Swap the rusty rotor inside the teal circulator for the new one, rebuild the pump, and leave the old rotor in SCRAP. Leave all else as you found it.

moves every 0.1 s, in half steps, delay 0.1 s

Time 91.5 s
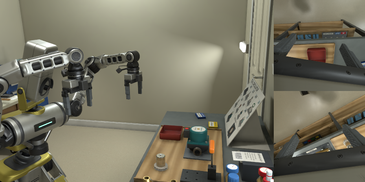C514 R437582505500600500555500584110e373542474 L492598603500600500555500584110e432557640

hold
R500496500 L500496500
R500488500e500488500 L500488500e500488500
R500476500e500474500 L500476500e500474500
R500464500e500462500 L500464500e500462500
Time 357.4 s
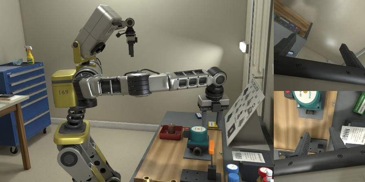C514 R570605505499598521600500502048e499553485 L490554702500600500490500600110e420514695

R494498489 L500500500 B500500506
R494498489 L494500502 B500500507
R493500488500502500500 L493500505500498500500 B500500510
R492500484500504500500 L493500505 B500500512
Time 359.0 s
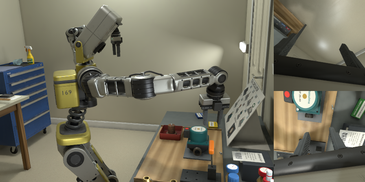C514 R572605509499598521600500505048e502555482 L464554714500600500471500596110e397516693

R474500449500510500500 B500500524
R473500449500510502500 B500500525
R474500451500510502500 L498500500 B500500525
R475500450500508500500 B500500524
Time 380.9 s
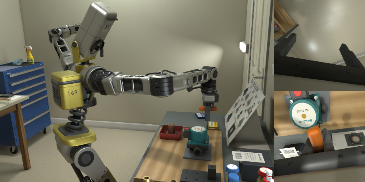C514 R576612540500600501530499595017e520557495 L431554720500600500448500585110e371514683

R500504500498610501500
R499504498500610500500
R499504498500610500500e497496497
R500504500500610500500
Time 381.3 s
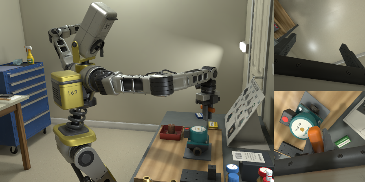C514 R576612540500600500590500544017e520557496 L431554720500600500448500585110e371514683

R500504500498608501500
R500504500498608501500
R500504500500610500500
R500504500500610500500
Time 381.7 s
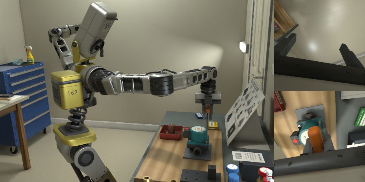C514 R576612540500600500594500467017e520557496 L431554720500600500448500585110e371514683

R500504500500610500500e501494502
R500504500500610500500
R501504502500610500500
R501504502500608500500
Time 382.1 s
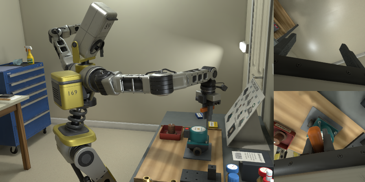C514 R576612540500600500541500409017e520556496 L431554720500600500448500585110e371515683

R503504501500608500500
R503504501500610500500
R502504499500610500500e501494502
R502502499500610500500
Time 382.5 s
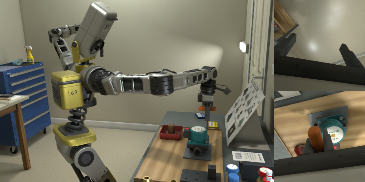C514 R576612540500600500463500407017e520556496 L431554720500600500448500585110e371514683

R502502499500610500500
R502502499499610498500
R502502499499608498500
R502502499500608500500
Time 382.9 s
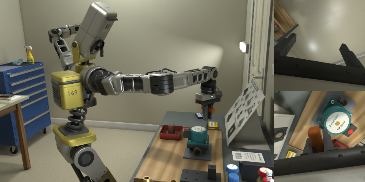C514 R577612540500600500407500462017e520556496 L431554720500600500448500585110e371515683

R502502499500610500500e501492502
R502502499499610498500
R502502499499602498500
R502502499500564500500
